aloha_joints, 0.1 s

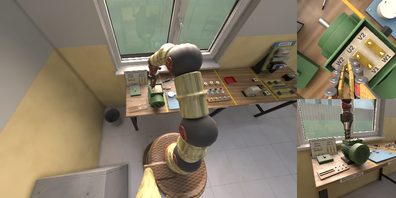R joints -8 20 28 84 0 48 -125, 632 80 205, -1 0 -100, -73 -68 1, 6. Torso joints 254. Camera 47 185 950, 51 -6 -86, -11 -99 0
[-0.132, 0.350, 0.492, 1.468, -0.003, 0.837, -2.182, 0.05, 0.254]

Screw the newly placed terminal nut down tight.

[-0.129, 0.353, 0.491, 1.464, 0.004, 0.841, -1.666, 0.00, 0.254]
